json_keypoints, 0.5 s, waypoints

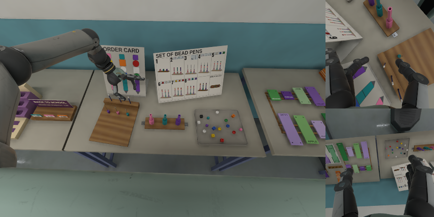R 392 -501 536, 0 0 -100, 0 100 0, 126, tips 0 -75 145, 23 74 147, 0 74 147, -23 74 147. L 593 199 149, -18 -46 -87, -78 61 -16, 63, tips 0 48 145, 23 -100 132, 0 -34 147, -23 -102 129. Base. Head 2 59. Camera 123 2 763, 52 2 -86, 4 -100 0
{"right": {"points": [392.1, -501.3, 656.1, 391.8, -574.2, 536.0, 391.9, -428.1, 536.2], "thumb": [0.0, -75.3, 145.1], "index": [23.0, 73.6, 146.7], "middle": [0.0, 73.6, 146.7], "ring": [-23.0, 73.6, 146.7]}, "left": {"points": [614.7, 253.9, 253.7, 560.9, 223.9, 142.6, 625.8, 173.1, 156.3], "thumb": [0.0, 47.6, 145.0], "index": [23.0, -99.7, 131.8], "middle": [0.0, -33.5, 146.8], "ring": [-23.0, -102.2, 129.3]}, "base": [0.0, 0.0, 0.000], "head": [0.035, 1.023]}

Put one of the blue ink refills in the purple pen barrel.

{"right": {"points": [392.5, -501.9, 655.8, 392.3, -574.7, 535.7, 392.4, -428.6, 535.9]}, "left": {"points": [617.7, 254.1, 246.2, 580.9, 237.9, 130.3, 617.7, 203.3, 134.5], "thumb": [0.0, 28.5, 145.0], "index": [23.0, -103.3, 128.4], "middle": [0.0, -18.5, 146.9], "ring": [-23.0, -101.9, 129.7]}, "base": [-0.1, -0.1, 0.000]}
